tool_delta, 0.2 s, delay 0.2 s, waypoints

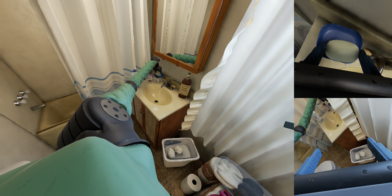R 497 284 173, -26 53 81, 94 33 8, 110. L 146 591 1140, 32 88 34, 74 -1 -67, 77. Camera 1495, 0 66 75, 100 0 0

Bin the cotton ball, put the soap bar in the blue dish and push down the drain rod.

R500499500500500500500 L508498506500500500496
